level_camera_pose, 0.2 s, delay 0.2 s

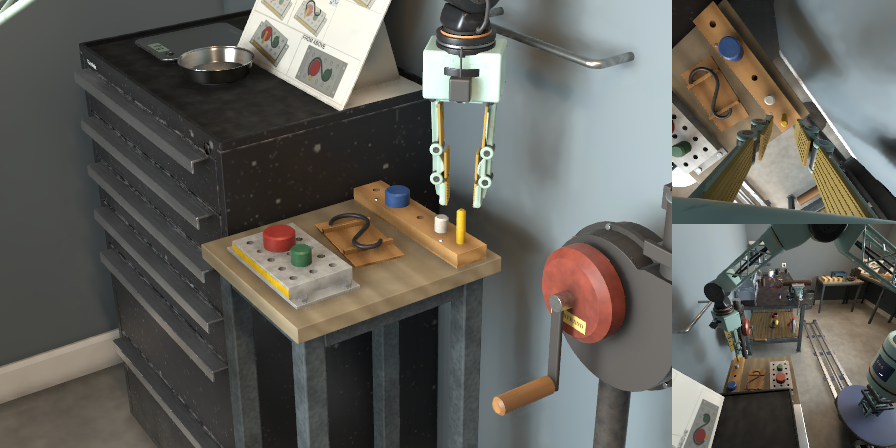R 177 767 1626, -1 100 0, 97 1 -23, 41. Camera 858, -1 45 89, 100 3 0
R544692657499600500597501477041

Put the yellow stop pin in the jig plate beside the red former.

R544695656500600500597500477041
